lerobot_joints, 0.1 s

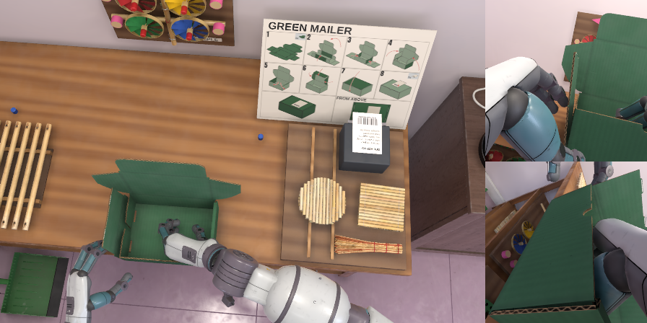R joints 70 26 -69 105 32 -44 -21, 699 146 842, 60 8 -79, 5 99 15, 31, tips 16 33 152, 28 85 154, 6 85 154. L joints 6 11 18 122 60 -30 3, 607 308 877, 67 -55 -50, -74 -43 -51, 72, tips 21 -12 153, 30 -105 154, 6 -105 155. Torso joints 468. Base. Camera 461 -13 2100, 32 1 -95, 2 -100 0
{"right_j1.pos": 70.3, "right_j2.pos": 25.8, "right_j3.pos": -68.8, "right_j4.pos": 105.0, "right_j5.pos": 32.0, "right_j6.pos": -44.1, "right_j7.pos": -20.9, "right_grip.pos": 26, "right_thumb_x.pos": 15.9, "right_thumb_y.pos": 33.5, "right_thumb_z.pos": 151.8, "right_index_x.pos": 28.3, "right_index_y.pos": 85.5, "right_index_z.pos": 154.1, "right_middle_x.pos": 5.5, "right_middle_y.pos": 84.9, "right_middle_z.pos": 154.3, "left_j1.pos": 6.3, "left_j2.pos": 10.9, "left_j3.pos": 18.3, "left_j4.pos": 121.8, "left_j5.pos": 59.9, "left_j6.pos": -30.1, "left_j7.pos": 3.2, "left_grip.pos": 61, "left_thumb_x.pos": 21.2, "left_thumb_y.pos": -11.9, "left_thumb_z.pos": 153.0, "left_index_x.pos": 29.9, "left_index_y.pos": -104.5, "left_index_z.pos": 154.2, "left_middle_x.pos": 5.6, "left_middle_y.pos": -104.6, "left_middle_z.pos": 154.6, "t1.pos": 468.3, "forward.pos": 0.0, "left.pos": 0.0, "turn_left.pos": 0.0}

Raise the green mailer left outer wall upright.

{"right_j1.pos": 70.4, "right_j2.pos": 25.7, "right_j3.pos": -69.5, "right_j4.pos": 103.7, "right_j5.pos": 33.0, "right_j6.pos": -43.6, "right_j7.pos": -21.7, "right_grip.pos": 27, "right_thumb_x.pos": 21.7, "right_thumb_y.pos": 32.7, "right_thumb_z.pos": 152.8, "right_index_x.pos": 29.6, "right_index_y.pos": 84.2, "right_index_z.pos": 154.1, "right_middle_x.pos": 5.6, "right_middle_y.pos": 84.1, "right_middle_z.pos": 153.7, "left_j1.pos": 6.5, "left_j2.pos": 7.0, "left_j3.pos": 16.2, "left_j4.pos": 124.0, "left_j5.pos": 47.5, "left_j6.pos": -24.6, "left_j7.pos": 4.3, "left_grip.pos": 61, "left_thumb_x.pos": 21.3, "left_thumb_y.pos": -11.9, "left_thumb_z.pos": 153.0, "left_index_x.pos": 30.2, "left_index_y.pos": -105.2, "left_index_z.pos": 154.7, "left_middle_x.pos": 5.6, "left_middle_y.pos": -104.8, "left_middle_z.pos": 154.6, "t1.pos": 467.6, "forward.pos": 0.0, "left.pos": 0.0, "turn_left.pos": 0.0}
